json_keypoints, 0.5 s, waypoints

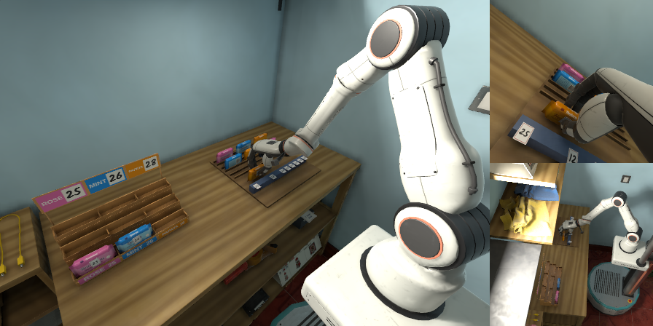R 673 -64 876, 23 3 -97, 97 12 23, 18, tips 21 46 176, 34 86 178, 9 86 178, -14 57 89, -30 57 80. Base. Camera 56 459 1493, 65 -48 -59, -57 -82 4
{"arm": {"points": [646.0, -67.1, 993.1, 654.9, -66.4, 871.9, 692.0, -61.6, 880.7], "thumb": [21.5, 46.3, 176.5], "index": [33.6, 85.8, 177.8], "middle": [9.2, 86.3, 178.0], "ring": [-13.9, 57.1, 88.9], "little": [-30.0, 56.8, 79.8]}, "base": [0.0, 0.0, 0.000]}

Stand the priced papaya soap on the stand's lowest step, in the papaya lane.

{"arm": {"points": [630.7, -19.9, 1023.2, 646.3, -18.1, 903.6, 669.1, -15.0, 909.0], "thumb": [22.2, 57.7, 173.4], "index": [32.9, 81.7, 176.6], "middle": [8.9, 82.0, 176.6], "ring": [-14.7, 58.8, 81.1], "little": [-29.9, 58.9, 73.6]}, "base": [0.1, -0.3, 0.000]}
